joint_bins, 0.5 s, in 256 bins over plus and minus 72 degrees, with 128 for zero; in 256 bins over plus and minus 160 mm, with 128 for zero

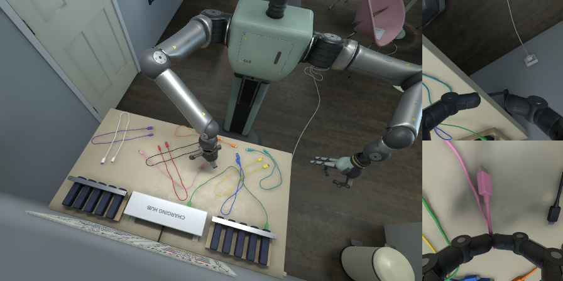R joints 101 22 -127 100 -54 10 -53, 491 -108 47, -8 7 -100, -77 -63 2, 0, tips 0 -10 129, 23 87 140, 0 6 131, -23 88 140. L joints 104 85 -110 111 -70 2 -13, 464 440 137, 20 -15 -97, 63 78 1, 25, tips 0 23 129, 23 -103 129, 0 -20 131, -23 -103 129. Torso joints 770. Base. Camera 858 -48 966, -46 -8 -89, -26 96 5

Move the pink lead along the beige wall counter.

120 123 128 129 130 120 134 0 128 128 128 128 128 128 128 128 128 128 128 128 128 128 128 128 128 128 128 51 128 128 128 128 128 128 128 128 128 128 128 128 128 128 128 128
